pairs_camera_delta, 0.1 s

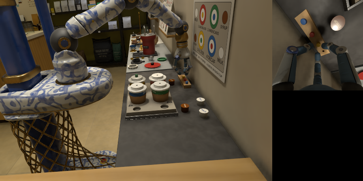R 277 -108 1084, 16 89 42, -50 -29 81, 26, tips 0 -21 147, 18 11 147, -18 10 146. Base. Camera 453, -9 -90 -43

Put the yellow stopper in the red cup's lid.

position x=+1 y=+14 z=+8 grip=+1 thumb thumb_x=+0 thumb_y=+0 thumb_z=+0 index index_x=+0 index_y=+0 index_z=+0 middle middle_x=+0 middle_y=+0 middle_z=+0 | base forward=+0 left=+0 turn_left=+0.0
